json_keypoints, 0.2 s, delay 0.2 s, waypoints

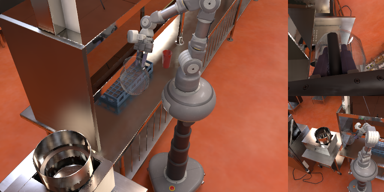R 308 -42 532, 32 44 -84, -84 55 -3, 24. Camera 633 1176 1563, -19 -67 -71, -97 26 2
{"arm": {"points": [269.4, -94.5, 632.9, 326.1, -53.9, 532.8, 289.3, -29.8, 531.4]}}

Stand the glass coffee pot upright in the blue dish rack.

{"arm": {"points": [269.1, -94.6, 607.4, 316.3, -47.4, 507.2, 299.2, -36.4, 506.4]}}
